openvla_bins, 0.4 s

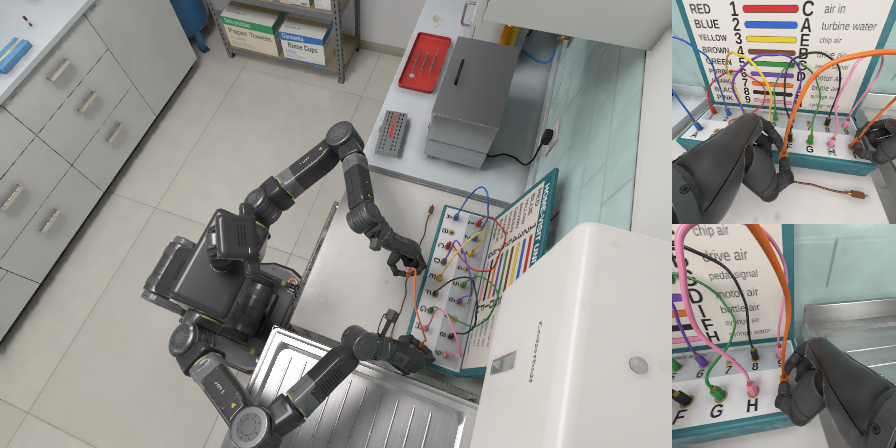R 236 330 1093, 51 -5 86, 70 61 -38, 2, tips 16 35 106, 19 57 108, 7 46 62, -10 44 55, -22 42 51. L 202 147 1116, 13 87 47, -99 12 5, 2, tips 17 -34 106, 19 -58 108, 6 -45 62, -10 -43 56, -22 -42 51. Base. Camera 1222, -7 -43 -90

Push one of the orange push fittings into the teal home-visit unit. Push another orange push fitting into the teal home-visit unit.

128 130 132 128 128 128 0 129 132 126 129 124 125 128 127 128 128 127 128 128 128 128 128 128 128 128 128 128 1 128 128 128 128 128 128 128 128 128 128 128 128 128 128 128 128 128 128
